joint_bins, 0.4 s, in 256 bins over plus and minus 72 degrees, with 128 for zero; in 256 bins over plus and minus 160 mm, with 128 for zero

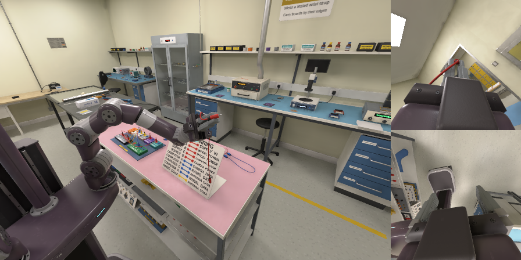R joints 19 -9 24 121 0 45 -19, 310 -274 217, 0 0 -100, 0 -100 0, 94. L joints 23 -1 47 78 -35 -84 -32, 574 268 559, 73 -31 61, 37 -57 -73, 11. Torso joints 745. Base. Camera 688 -196 773, -32 82 -47, 94 34 -3

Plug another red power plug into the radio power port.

128 128 128 128 128 128 128 255 134 137 126 110 97 116 101 0 128 128 128 128
